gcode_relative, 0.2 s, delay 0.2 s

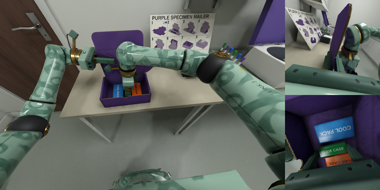R 545 29 28, -1 11 -99, 100 3 -1, 83. L 619 85 175, 1 -99 -17, -100 -1 0, 11. Base. Head -7 52. Camera 207 -9 420, 61 -7 -79, -12 -99 0

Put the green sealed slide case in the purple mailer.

T1 G91 G1 X-0.3 Y0.5 Z-0.5 A0.0 B0.0 C0.0 S78.6
T2 G91 G1 X0.0 Y0.0 Z0.0 A0.0 B0.0 C0.0 S9.1
